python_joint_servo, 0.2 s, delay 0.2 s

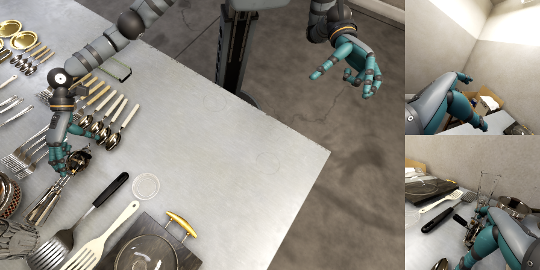R joints 16 51 28 42 77 -51 -27, 445 -598 833, 40 28 -87, 81 -56 19, 96, tips 17 -26 117, 23 120 118, 4 109 125, -12 47 87, -24 44 78. L joints 5 13 -15 141 -4 -54 79, 466 73 1080, 68 -68 -28, -73 -58 -35, 96, tips 15 12 123, 23 -106 124, 6 -106 125, -10 -40 66, -21 -39 59. Torso joints 720. Camera 780 -293 1525, -45 8 -89, 15 99 2
right.servo_j([0.284, 0.888, 0.490, 0.732, 1.345, -0.895, -0.480])
right.gripper.move(0.096)
right.move_thumb(0.017, -0.026, 0.117)
right.move_index(0.023, 0.120, 0.118)
right.move_middle(0.004, 0.109, 0.125)
right.move_ring(-0.012, 0.047, 0.087)
right.move_little(-0.024, 0.044, 0.078)
left.servo_j([0.091, 0.221, -0.263, 2.465, -0.062, -0.949, 1.386])
left.gripper.move(0.096)
left.move_thumb(0.015, 0.012, 0.123)
left.move_index(0.023, -0.106, 0.124)
left.move_middle(0.006, -0.106, 0.125)
left.move_ring(-0.010, -0.040, 0.066)
left.move_little(-0.021, -0.039, 0.059)
torso.move(0.720)

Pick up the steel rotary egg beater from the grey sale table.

right.servo_j([0.310, 0.895, 0.483, 0.699, 1.351, -0.906, -0.508])
right.move_thumb(0.016, -0.028, 0.116)
right.move_ring(-0.012, 0.057, 0.098)
right.move_little(-0.024, 0.053, 0.086)
